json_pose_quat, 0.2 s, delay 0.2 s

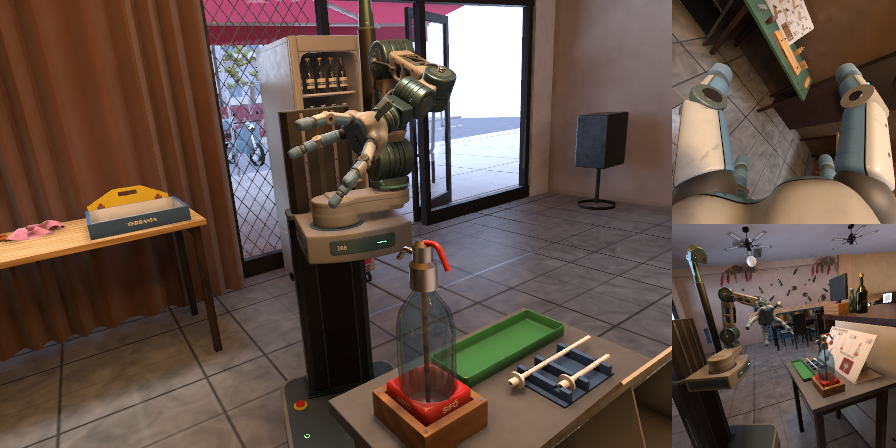R 405 -89 410, 27 -87 -42, -89 -39 22, 160, tips 0 -93 158, 93 0 158, 0 93 158, -93 0 158. Camera 1227 -229 523, -95 18 -27, 21 97 -9
{"arm": {"position": [0.405, -0.089, 0.410], "rotation": [0.371, 0.735, -0.410, 0.393], "gripper": 0.160, "thumb": [0.000, -0.093, 0.158], "index": [0.093, 0.000, 0.158], "middle": [0.000, 0.093, 0.158], "ring": [-0.093, 0.000, 0.158]}}

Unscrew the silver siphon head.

{"arm": {"position": [0.443, -0.072, 0.409], "rotation": [0.338, 0.826, -0.336, 0.302]}}
